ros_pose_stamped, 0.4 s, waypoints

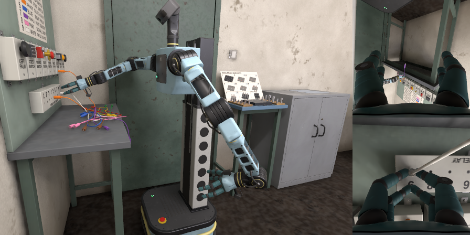R 633 -317 958, 94 4 -33, -4 100 -1, 8, tips 19 -11 129, 19 14 130, -19 4 127, -19 -5 128. L 3 365 605, 64 -67 -39, 68 72 -12, 112, tips 19 66 131, 19 -66 131, -19 -66 131, -19 66 131. Base. Camera 420 1070 1101, -34 -91 -24, -94 34 2
right_pose: {position: {x: 0.6334, y: -0.3170, z: 0.9576}, orientation: {x: -0.021, y: 0.816, z: 0.007, w: 0.577}}
right_gripper: {position: 0.0080}
right_thumb: {thumb_x: 0.0188, thumb_y: -0.0107, thumb_z: 0.1291}
right_index: {index_x: 0.0186, index_y: 0.0135, index_z: 0.1303}
right_middle: {middle_x: -0.0186, middle_y: 0.0044, middle_z: 0.1273}
right_ring: {ring_x: -0.0186, ring_y: -0.0054, ring_z: 0.1275}
left_pose: {position: {x: 0.0027, y: 0.3650, z: 0.6048}, orientation: {x: 0.275, y: 0.787, z: -0.251, w: 0.492}}
left_gripper: {position: 0.1117}
left_thumb: {thumb_x: 0.0186, thumb_y: 0.0660, thumb_z: 0.1311}
left_index: {index_x: 0.0186, index_y: -0.0661, index_z: 0.1310}
left_middle: {middle_x: -0.0186, middle_y: -0.0661, middle_z: 0.1310}
left_ring: {ring_x: -0.0186, ring_y: 0.0661, ring_z: 0.1311}
base: {forward: 0.0000, left: 0.0000, turn_left: 0.000}

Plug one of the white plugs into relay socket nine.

right_pose: {position: {x: 0.6337, y: -0.3173, z: 0.9580}, orientation: {x: -0.021, y: 0.815, z: 0.007, w: 0.579}}
right_gripper: {position: 0.0176}
right_thumb: {thumb_x: 0.0190, thumb_y: -0.0166, thumb_z: 0.1293}
right_index: {index_x: 0.0186, index_y: 0.0198, index_z: 0.1298}
right_middle: {middle_x: -0.0186, middle_y: 0.0106, middle_z: 0.1277}
right_ring: {ring_x: -0.0186, ring_y: -0.0114, ring_z: 0.1279}
left_pose: {position: {x: 0.0026, y: 0.3649, z: 0.6049}, orientation: {x: 0.275, y: 0.787, z: -0.251, w: 0.493}}
left_thumb: {thumb_x: 0.0186, thumb_y: 0.0661, thumb_z: 0.1310}
left_ring: {ring_x: -0.0186, ring_y: 0.0661, ring_z: 0.1310}
base: {forward: -0.0002, left: 0.0000, turn_left: 0.000}
